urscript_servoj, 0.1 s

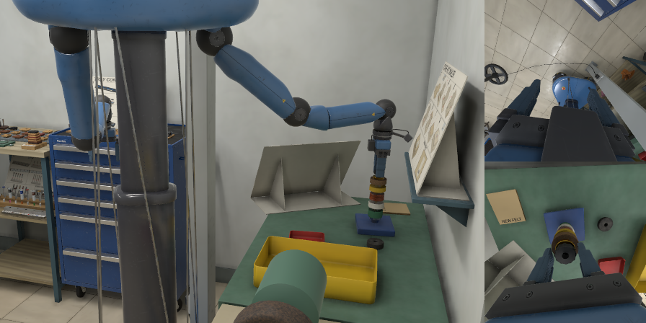R joints 86 43 54 0 -97 -163, 123 -808 1039, 0 0 -100, -97 23 0, 47. L joints -2 15 93 0 -108 2, 523 199 999, 0 0 -100, 0 -100 0, 94. Torso joints 838. Base. Camera -1531 -89 1568, 95 -13 -28, -13 -99 2
servoj([1.5008, 0.7521, 0.9343, 0.0039, -1.6874, -2.8375]) # right
rq_move(126) # right
servoj([-0.0372, 0.2610, 1.6173, -0.0002, -1.8785, 0.0372]) # left
rq_move(0) # left
set_torso([0.838])
set_base([0.000, 0.000, 0.0000])

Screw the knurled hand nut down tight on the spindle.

servoj([1.5010, 0.7545, 0.9300, 0.0040, -1.6848, -2.8756]) # right
rq_move(178) # right
set_base([0.000, 0.000, -0.0001])
